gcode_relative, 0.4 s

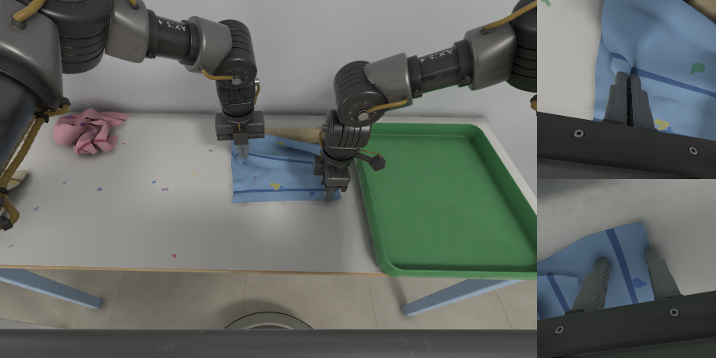R 480 -146 14, 0 0 -100, -100 2 0, 40. L 574 67 45, 0 0 -100, 8 -100 0, 2. Base. Head 0 55. Camera 122 0 567, 57 0 -82, 0 -100 0

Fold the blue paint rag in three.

T2 G91 G1 X1.5 Y11.8 Z-2.0 A0.0 B0.0 C0.0 S55.4
